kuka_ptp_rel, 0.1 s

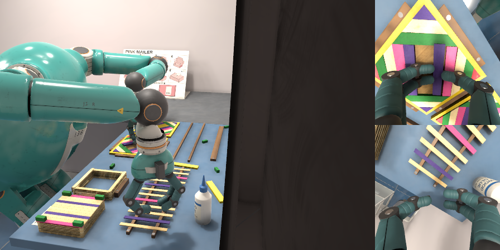R joints 71 104 -51 99 102 -80 -11, 456 -485 870, 1 1 -100, 88 47 1, 20, tips 0 -19 129, 12 18 131, -12 18 131. L joints 103 43 -75 126 -96 88 -131, 332 23 811, -4 -2 -100, -55 84 1, 12, tips 0 16 129, 12 -13 130, -12 -13 131. Torso joints 387. Base. Camera 522 -1040 1272, 1 94 -34, 100 -1 0

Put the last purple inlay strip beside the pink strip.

R: GRIP(20.0)
L: PTP_REL {A1 -0.08, A2 0.20, A3 -0.01, A4 -0.10, A5 -0.03, A6 -0.05, A7 -0.30}
L: GRIP(0.0)
